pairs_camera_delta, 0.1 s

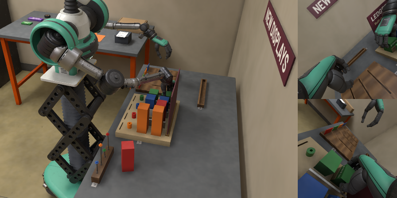R 97 -23 1711, 5 84 55, 15 -55 83, 50, tips 16 13 125, 21 78 126, 4 77 125, -12 76 122, -27 74 109. L 94 -269 1879, 17 87 46, -89 -6 45, 28, tips 15 -25 124, 21 -68 125, 4 -68 125, -12 -69 122, -28 -71 110. Base. Camera 1804, 5 -83 -56

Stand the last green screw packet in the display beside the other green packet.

R: position x=+0 y=+0 z=+0 grip=+2 thumb thumb_x=+0 thumb_y=-1 thumb_z=+0 index index_x=+0 index_y=+2 index_z=+0 middle middle_x=+0 middle_y=+2 middle_z=+0 ring ring_x=+0 ring_y=+3 ring_z=+0 little little_x=+0 little_y=+3 little_z=+0 | L: position x=+0 y=+0 z=+0 grip=-1 thumb thumb_x=+1 thumb_y=+0 thumb_z=+0 index index_x=+0 index_y=+0 index_z=+0 middle middle_x=+0 middle_y=+0 middle_z=+0 ring ring_x=+0 ring_y=+0 ring_z=+0 little little_x=+0 little_y=+0 little_z=+0 | base forward=+0 left=+0 turn_left=+0.0
